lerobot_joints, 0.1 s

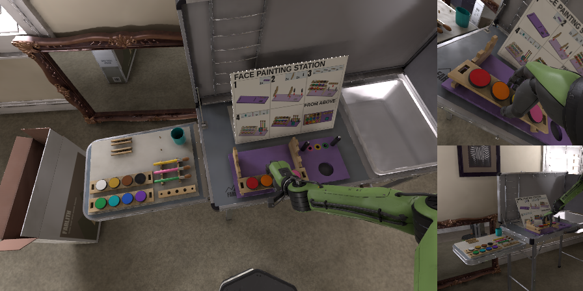R joints -43 55 91 -40 98, 230 -548 854, 0 -1 -100, 55 -83 1, 47, tips 14 14 124, 24 77 125, 6 77 125, -10 43 56. Torso joints 871. Base. Camera 300 -259 1691, 18 -37 -91, -92 -39 -2
{"j1.pos": -42.6, "j2.pos": 54.9, "j3.pos": 91.2, "j4.pos": -39.7, "j5.pos": 98.3, "grip.pos": 49, "thumb_x.pos": 14.0, "thumb_y.pos": 14.3, "thumb_z.pos": 124.1, "index_x.pos": 23.8, "index_y.pos": 76.8, "index_z.pos": 125.1, "middle_x.pos": 6.3, "middle_y.pos": 76.6, "middle_z.pos": 125.2, "ring_x.pos": -10.2, "ring_y.pos": 42.8, "ring_z.pos": 56.2, "t1.pos": 871.4, "forward.pos": 0.0, "left.pos": 0.0, "turn_left.pos": 0.0}

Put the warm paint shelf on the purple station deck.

{"j1.pos": -41.8, "j2.pos": 54.0, "j3.pos": 90.2, "j4.pos": -39.2, "j5.pos": 97.2, "grip.pos": 34, "thumb_x.pos": 16.0, "thumb_y.pos": 38.3, "thumb_z.pos": 119.2, "index_x.pos": 22.3, "index_y.pos": 66.9, "index_z.pos": 124.0, "middle_x.pos": 5.4, "middle_y.pos": 63.7, "middle_z.pos": 122.0, "ring_x.pos": -10.1, "ring_y.pos": 42.0, "ring_z.pos": 56.8, "t1.pos": 871.5, "forward.pos": 0.0, "left.pos": 0.0, "turn_left.pos": 0.0}
